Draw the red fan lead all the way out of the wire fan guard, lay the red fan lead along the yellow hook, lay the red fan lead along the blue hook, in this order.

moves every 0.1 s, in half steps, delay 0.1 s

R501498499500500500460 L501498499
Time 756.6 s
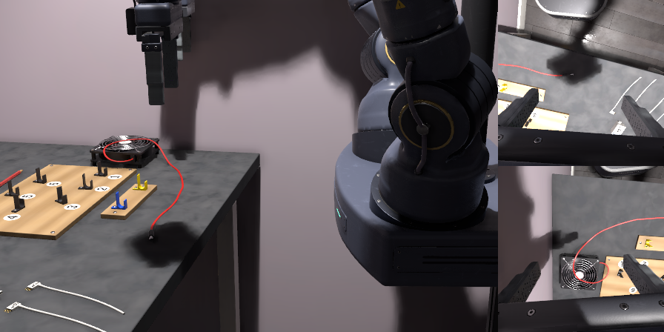C518 R464554602500600500494500400110e537474583 L468551490500600500494500400110e530470448

R502506490500508500460 L506498494
R502518476500518500460 L510500488
R502532465500528500500 L515500475
R501538458500534500460 L519498465
R500542453500538500460 L525498457
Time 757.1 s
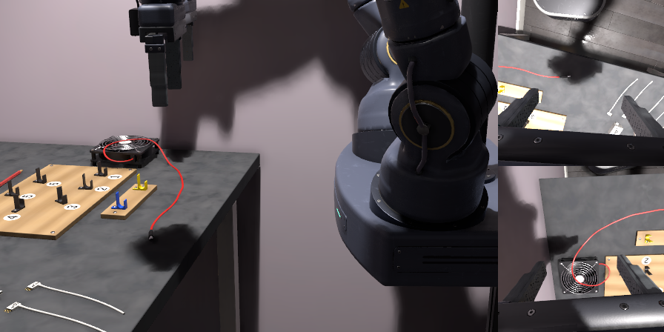C518 R464559597500600500479500402086e536474582 L470552486500600500494500400110e532470447

R501542452501538501460 L531500448
R503542453501538501465 L535500441
R501542458500538500500 L537498440
R501544460500540500500 L538498439
R501546463499540501500 L538498439
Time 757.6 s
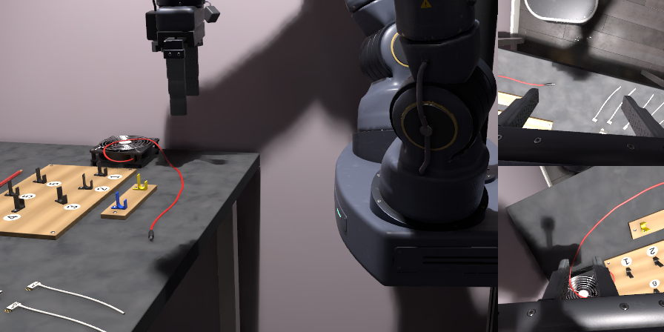C518 R464571586500600500447500415030e532474577 L478551473500600500494500400110e542469438

R501546469499538501500 L538498439
R502546473500538500500 L535498439
R502548476500538500500 L535500439
R502548479500540500500 L538500439
R500548483500540500500 L538500439
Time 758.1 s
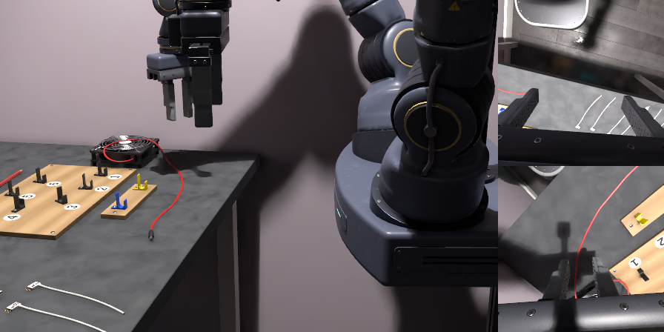C518 R463583578500600500421500439030e526476572 L487552457500600500494500400110e555469430

R500548486500538500500 L537498440
R500548489500538503500 L535498441
R503548489500538503500 L535498444
R503544489500536500500 L532498450
R502542493500530500500 L528500457
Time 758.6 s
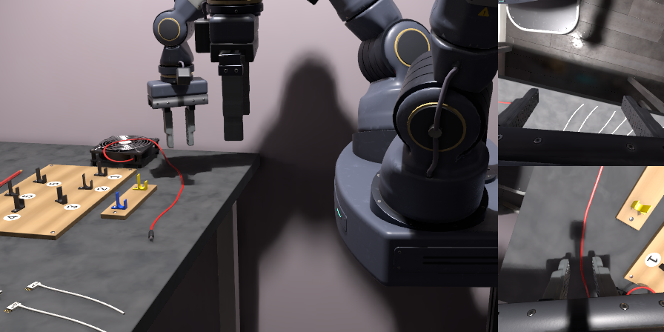C518 R464596575500600500405500469030e518480566 L496551442500600500494500400110e568471425

R500542494500520500500 L519500468
R501542499500510500500 L515498478
R501532499 L509498489
hold
hold
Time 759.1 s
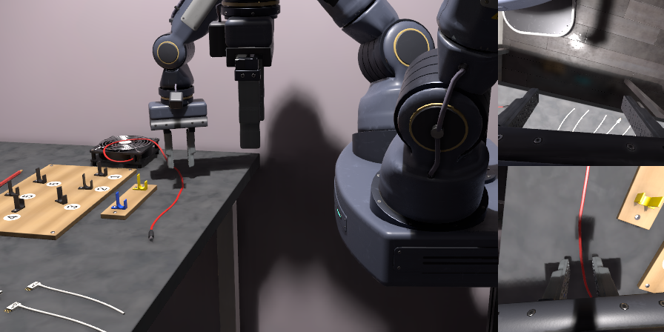C518 R463606574501600500402501482030e511485564 L499552435500600500494500400110e574473424

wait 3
L503498500
R504498502
hold
R501498501
hold
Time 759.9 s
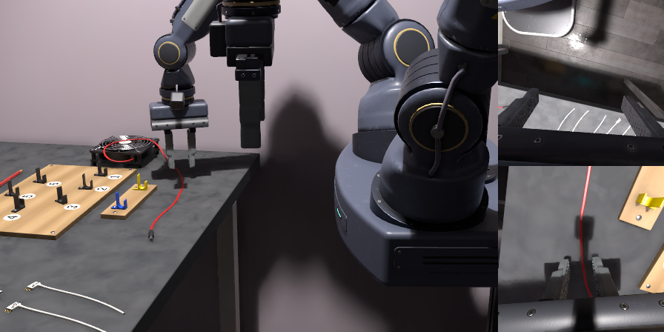C518 R464606574500600500402500482030e511485564 L500552435500600500494500400110e574473424

hold
R501512501499500501496
R500526500
R499534501
R497530500
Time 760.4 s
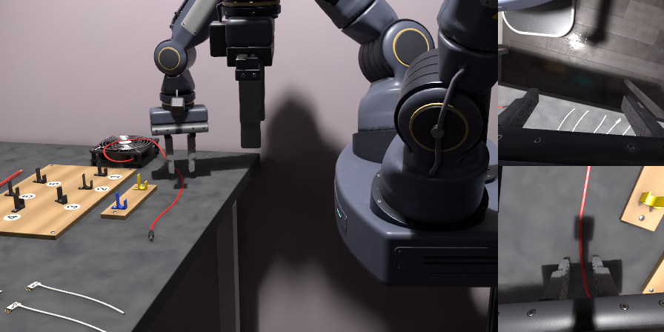C518 R463609574500600500402500482030e509487564 L500552435500600500494500400110e574473424

R500518500500498500496 L503498500
R501504501501500501496
R501504501500500500500
R501504501500500500496
hold
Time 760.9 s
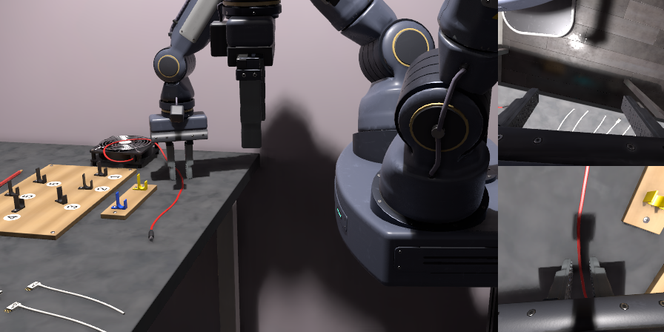C518 R463612574500600500402500481018e507489564 L500551435500600500494500400110e575473424

R503504500500500500496
hold
R501504501500500500497
hold
R501504501500500500497
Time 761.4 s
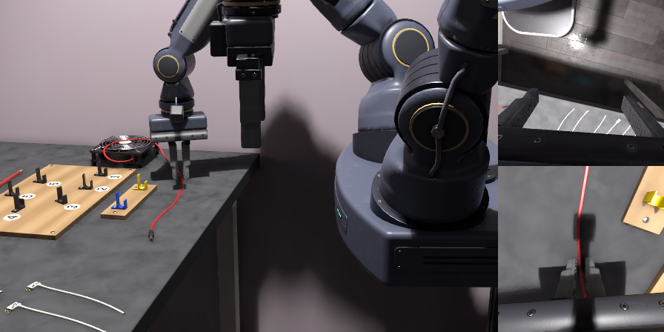C518 R463612574500600500402500481010e507489564 L500551435500600500494500400110e574473424

hold
R503504500499500501497
hold
R503504500500500500500
hold
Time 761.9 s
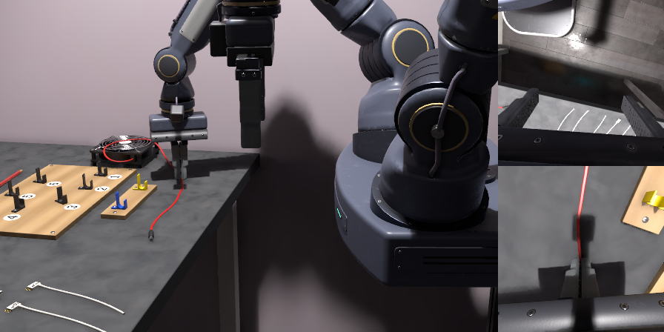C518 R463612574499600500402499481001e507489565 L500551435500600500494500400110e574473424

hold
R503486497500498500500
R503466492
R502436482500496500500
R503416475500496500500
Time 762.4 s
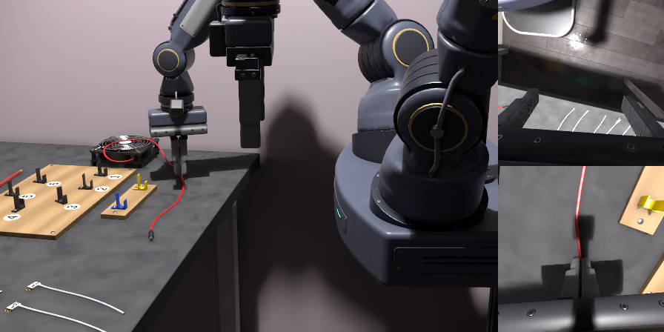C518 R463608573500600500402500480001e509487564 L500551435500600500494500400110e575473424

R504402472500496500500
R504398466500494500500
R502400456500494500500
R501412443500494500500
R500422428
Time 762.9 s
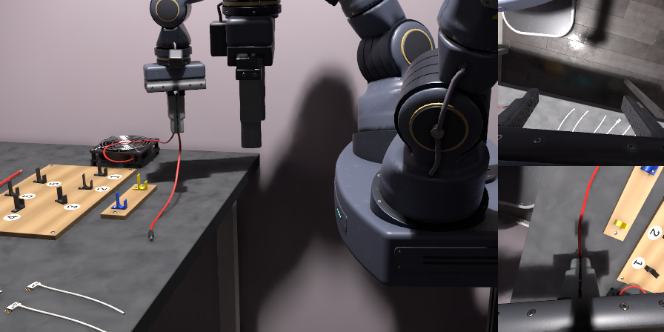C518 R463583563499600500403499475001e523476561 L500551435500600500494500400110e575473424

R502436415501498499500
R502452407
R501466400
R501476394
R500482392
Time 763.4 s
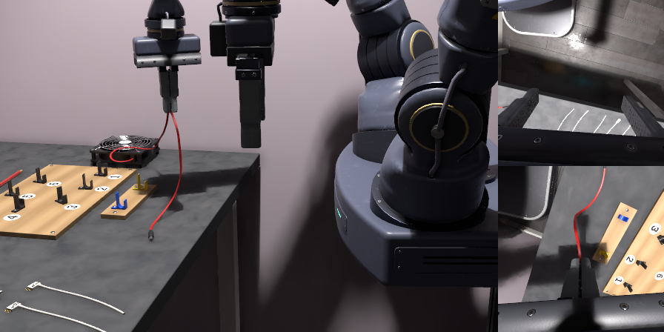C518 R463569540500600501403500474001e531472553 L500551435500600500494500400110e575473424

R501486394
R501490394
R504496408
R506504422
R509512437
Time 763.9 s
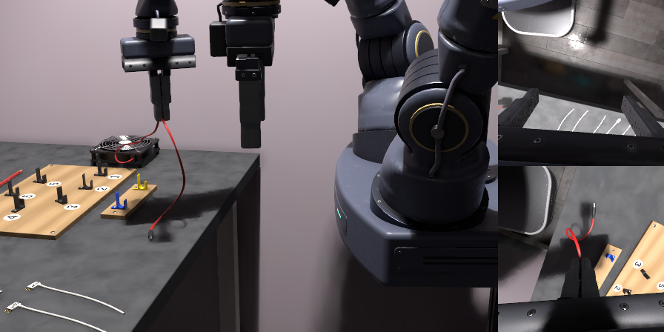C518 R463567513500600501403500474001e530475540 L500551435500600500494500400110e575473424

R510520446
R512528452
R515532458
R514532465
R511524473
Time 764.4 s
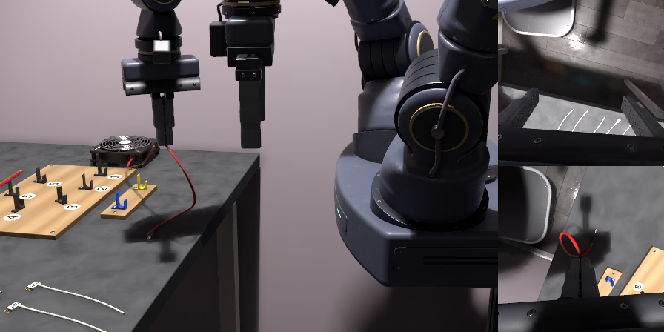C518 R466574500500600501403500474001e528478531 L500551435500600500494500400110e575473424

R507514485
hold
hold
hold
hold
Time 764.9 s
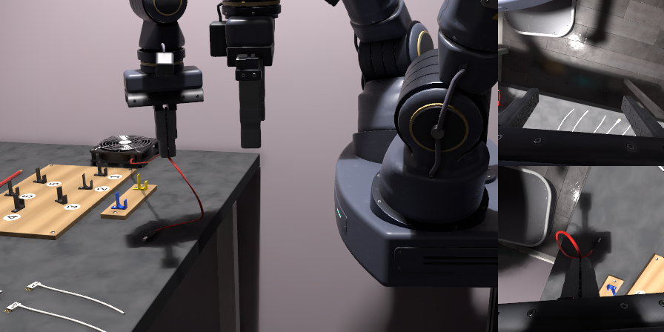C518 R467577497500600501403500474001e528480528 L500551435500600500494500400110e575473424

hold
hold
hold
hold
hold
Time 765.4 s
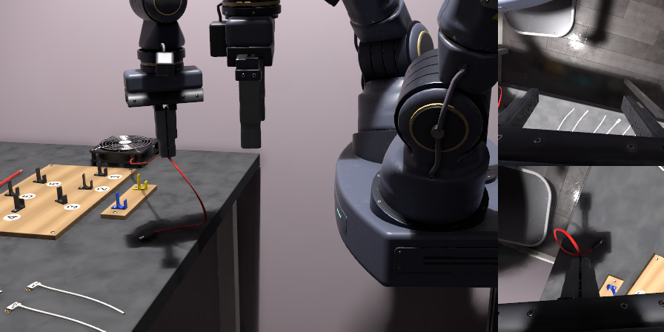C518 R467576497500600501403500474001e528480528 L500551435500600500494500400110e575473424

hold
hold
hold
hold
R506516494
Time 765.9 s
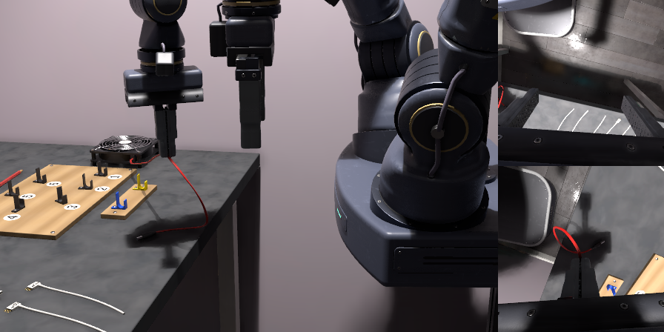C518 R467576497500600501403500474001e528480528 L500551435500600500494500400110e575473424

R507534487497500500500
R509552483
R509558483
R507560485 L503498503
R502558487
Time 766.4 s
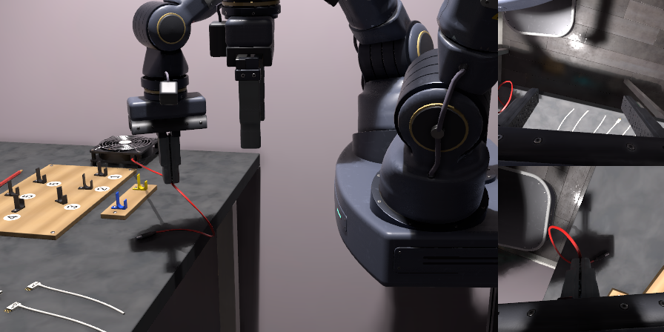C518 R468588493500600500403500474001e525483524 L500551435500600500494500400110e574473424

R490546490
R482532490
R476526490
R475522491
R473522492
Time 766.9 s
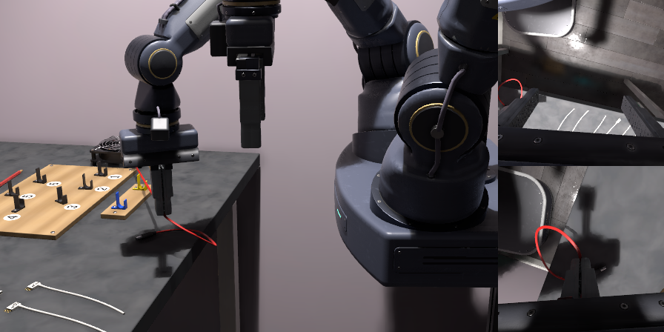C518 R464598490500600500403500474001e519490519 L500551435500600500494500400110e575473424

R475522491
R479526492499504501500
R482530495499510501500
R487530495500514500500
R492526497500514500500
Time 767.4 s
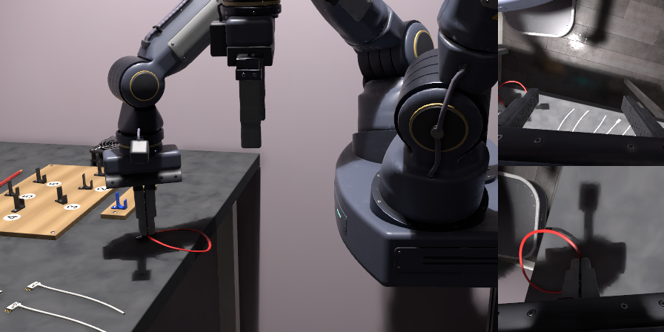C518 R458606488500600500402500478001e513498517 L500551435500600500494500400110e575473424

R496516498499510501500
hold
hold
hold
hold
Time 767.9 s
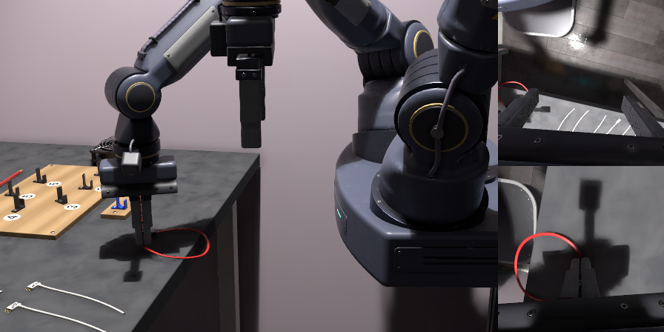C518 R457609488500600500401500484001e512501515 L500551435500600500494500400110e575473424

hold
hold
hold
hold
hold
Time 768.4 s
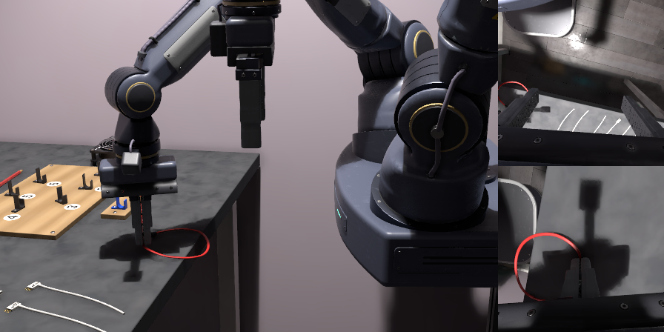C518 R457609488500600500401500484001e512501515 L500551435500600500494500400110e575473424

hold
R490486498499504499500
R476474498499512499500
R462464500500518500500
R453462500500522500500
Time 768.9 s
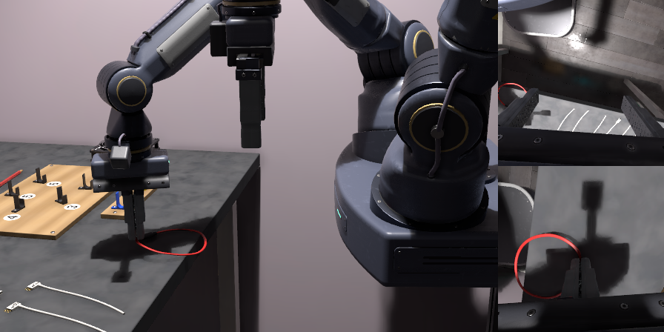C518 R453606488501600500401500489001e511501515 L500551435500600500494500400110e575473424

R446468502500524500500
R442478503499526501500
R449490504499524501500
R456498506500520500500
R463508505500516500500
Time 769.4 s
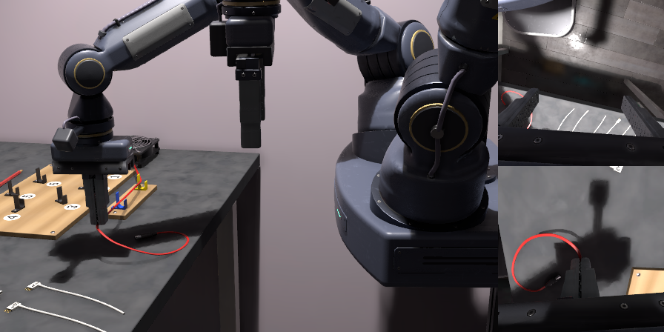C518 R439600488500600500401500510001e506507516 L500551435500600500494500400110e575473424

R469514505499514501500
R479520504499510501500
R487524504500506500500
R494530503500504500500
R497530503
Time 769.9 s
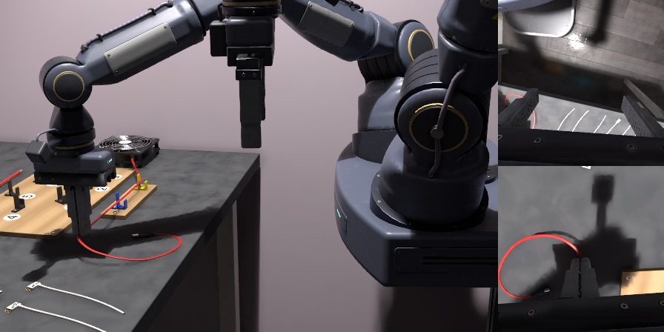C518 R433605489501600500402501520001e500516516 L500551435500600500494500400110e575473424

R503530506
R504524510
R505514509
R503504503
hold
